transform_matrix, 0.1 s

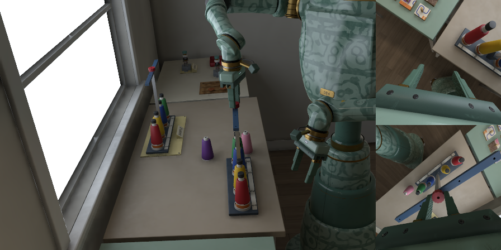R 464 -136 344, 1 1 -100, 90 44 1, 28. L 447 140 175, 32 -11 -94, -33 -94 -1, 70. Base. Camera 1329 859 936, -50 -74 -45, -80 60 -11
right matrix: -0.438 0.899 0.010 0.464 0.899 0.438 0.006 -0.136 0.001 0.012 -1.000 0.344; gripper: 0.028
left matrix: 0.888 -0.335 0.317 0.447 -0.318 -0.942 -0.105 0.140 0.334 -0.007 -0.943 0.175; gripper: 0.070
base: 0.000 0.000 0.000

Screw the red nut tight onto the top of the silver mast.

right matrix: -0.438 0.899 0.018 0.464 0.899 0.438 0.007 -0.135 -0.002 0.019 -1.000 0.344; gripper: 0.043
left matrix: 0.887 -0.335 0.317 0.446 -0.318 -0.942 -0.106 0.140 0.334 -0.007 -0.943 0.175
